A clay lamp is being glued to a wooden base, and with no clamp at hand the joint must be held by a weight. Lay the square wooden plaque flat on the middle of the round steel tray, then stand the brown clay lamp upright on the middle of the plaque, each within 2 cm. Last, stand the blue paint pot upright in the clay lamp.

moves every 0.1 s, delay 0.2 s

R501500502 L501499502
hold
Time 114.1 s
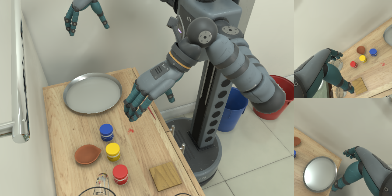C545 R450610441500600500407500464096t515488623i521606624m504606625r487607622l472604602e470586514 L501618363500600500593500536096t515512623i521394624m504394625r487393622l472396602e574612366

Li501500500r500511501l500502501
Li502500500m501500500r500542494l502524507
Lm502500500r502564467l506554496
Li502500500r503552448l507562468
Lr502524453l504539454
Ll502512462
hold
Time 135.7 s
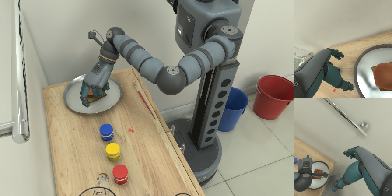C545 R450573441500600500406500465096t515488623i521606624m504606625r487607622l472604602e488566501 L454661411500600500563500578088t515505624i524402625m506402625r490460565l478461560e516616385

L517505454e535502476
L513510466
L508515480
L504511492
hold
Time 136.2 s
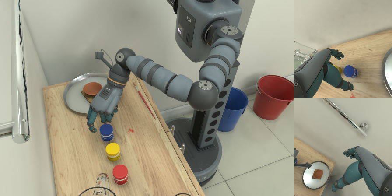C545 R450573441500600500407500465096t515488623i521606624m504606625r487607622l472604602e489566501 L463664388500600500563500578088t515505624i524402625m506402625r490460565l478461560e535616371

hold
hold
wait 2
L500499502
hold
L500499502
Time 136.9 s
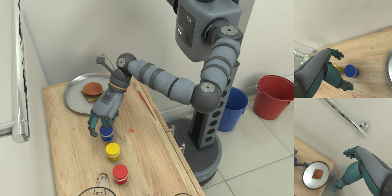C545 R450573441500600500406500465096t515488623i521606624m504606625r487607622l472604602e489566501 L464666387500600500563500578088t515505624i524402625m506402625r490460565l478461560e537617370

hold
hold
hold
L501510501t500494500i500506500m500506500
L501520501t500488500i500512500m500512500
L502521501t500488500i500512500m500512500
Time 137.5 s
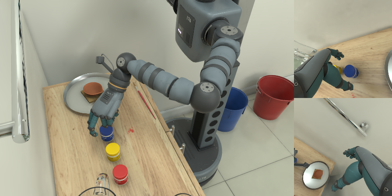C545 R450573441500600500406500465096t515488623i521606624m504606625r487607622l472604602e489566501 L463666387500600500563500578088t515505624i524402625m506402625r490460565l478461560e537617370

L501517502t500496500i500502500m500502500
L501510501t500491500i499504500m500504500r500500499l501500498
Lt500499500i500501500m500501500r500500501l501500500
Lt500494500i500505500m500504500r499500500l500500499
Lt500501500i500501500m500501500r500500501l500500501
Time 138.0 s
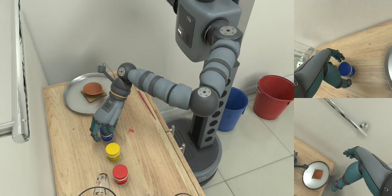C545 R450573441500600500406500465096t515488623i521606624m504606625r487607622l472604602e489566501 L464675387500600500563500578063t515491624i524413625m506413625r490460565l479461559e537622371

Lt500498500i500503500m500503500
Lt500494500i500507500m500507500
Lt500489500i500512500m500512500
Lt500489500i500512500m500512500
Lt500498500i500501500m500501500
Lt500494499i499501499m500501499r500500498l500500498
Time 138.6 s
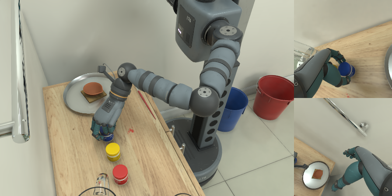C545 R450573441500600500406500465096t515488623i521606624m504606625r487607622l472604602e489566501 L464675387500600500563500578044t515483625i524424625m506424625r491460566l479461560e537622371

Lt501488498i499503499m500503499r500500497
Lt501487497i499506499m500505498l501500497
L500497502t501487497i500509499m500508498r500500497l501499497
L500486502t501488498r500500497
L500473504l500500498
L497464514t501487498r500500497l500500498e489483504
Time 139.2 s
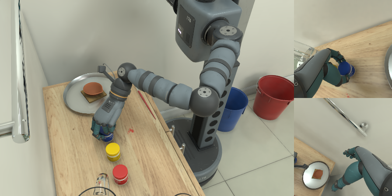C545 R450573441500600500406500465096t515488623i521606624m504606625r487607622l472604602e489566501 L464675387500600500563500578039t515479624i524425625m506425625r491460563l479461557e537621371

L492463528i499507499m500506499l500500498
L487474539
L484486547r499499498l500499498
L483495550
L483498551e464497533
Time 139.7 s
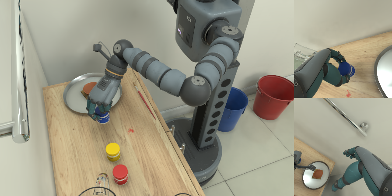C545 R450573441500600500406500465096t515488623i521606624m504606625r487607622l472604602e488566501 L460659397500600500563500578039t515480624i524426625m506426625r491460559l479460553e528614375

L483500551r500499499l500499499e467498535
L483500550e469500539
L484502550e472501542
L485505548r500499499e477502541
L489510535
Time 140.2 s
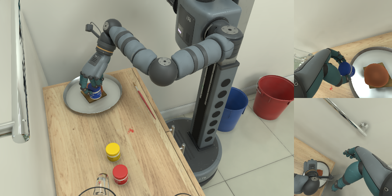C545 R450573442500600500406500465096t515488623i521606624m504606625r487607622l472604602e489566501 L449658425500600500563500578039t515480624i524426625m506426625r490459557l478459552e509613393

L494515521
L498510509
L500503502
hold
hold
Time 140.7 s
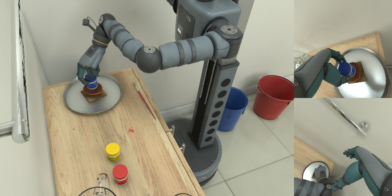C545 R450573442500600500406500465096t515488623i521606624m504606625r487607622l472604602e488566501 L443663441501600499563500578039t515480624i524426625m506426625r490458556l478458551e501616408

hold
hold
hold
L502500499
hold
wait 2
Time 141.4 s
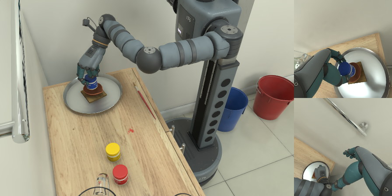C545 R450573442500600500406500465096t515488623i521606624m504606625r487607622l472604602e488566501 L443664441500600500563500578039t515480624i524426625m506426625r490458556l478458551e501616408

L502509501
L502518502
L501518502
L501512501
L502507500
hold
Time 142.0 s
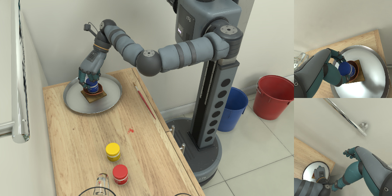C545 R450573442500600500406500465096t515488623i521606624m504606625r487607622l472604602e488566501 L443669441500600500563500578039t515480624i524426625m506426625r490458556l478458551e501619408

hold
L501502500
Lt501490498i499505499m500505499r500499500
Lt500496500i500502500m500502500
L501501500t500501500i500499500m500499500r500501500
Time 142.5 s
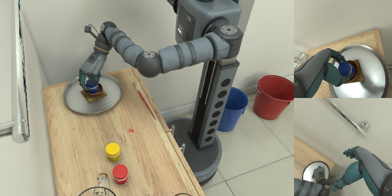C545 R450573442500600500406500465096t515488623i521606624m504606625r487607622l472604602e488566501 L443671441500600499563500578039t515480624i524427625m506426625r490458556l478458551e501620408

Lt500501500i500498500m500498500r500501500
Lt500501500i500498500m500498500
Lt500502500i500497500m500497500
Lt500506500i500494500m500495500r500500501l500501501
L502499500t500511500i500489500m500489500r500502503l500502504
L502497500t500515500i500486500m500485500r500501506l500501503
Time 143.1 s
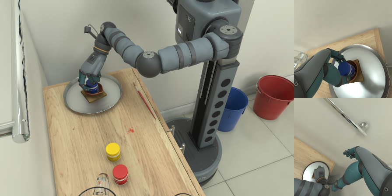C545 R450573442500600500406500465096t515488623i521606624m504606625r487607622l472604602e488566501 L443671441500600500563500578045t515483624i524423625m506423625r490458556l478458551e501620408

L501486500t500517500i499484500m500483500l501501505
L502473500t501516500i499485500m500483500r500500503l501501504
L508463496t501515499i500485499m500486500r500500502l501501504e503473493
L516458491r500500502l500500502e508459486
L527464483l500500502e515458478
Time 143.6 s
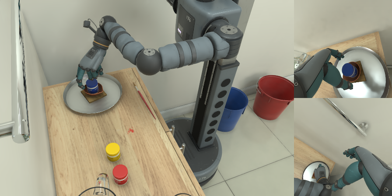C545 R450573442500600500406500465096t515488623i521606624m504606625r487607622l472604602e488566501 L444663441500600500563500578091t515506625i524401626m507400626r490460563l479461557e501617408

L535475478i500499500r500500502l500500501e522463472
L533484480r500500502e522472475
L526489485e518480482
L514494492e510489491
hold
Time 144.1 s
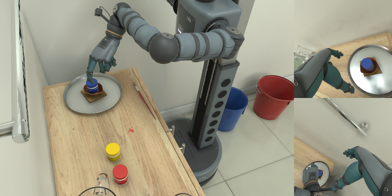C545 R450573441500600500406500465096t515488623i521606624m504606625r487607622l472604602e489566501 L459648432500600500563500578096t516512623i524394624m507394625r490460566l479461560e510597396

hold
hold
hold
hold
L501500501
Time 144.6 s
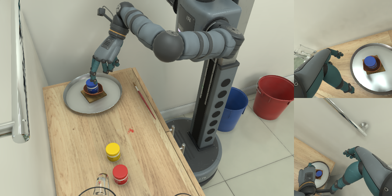C545 R450573442500600500406500465096t515488623i521606624m504606625r487607622l472604602e488566501 L461647430500600500563500578096t516512623i524394624m507394625r490460566l479461560e513594394

hold
L501500501
hold
hold
hold
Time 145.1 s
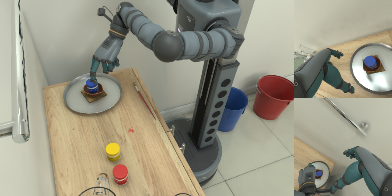C545 R450573442500600500406500465096t515488623i521606624m504606625r487607622l472604602e489566501 L461647431500600500563500578096t516512623i524394624m507394625r490460566l479461560e513594394

hold
hold
hold
hold
hold
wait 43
done
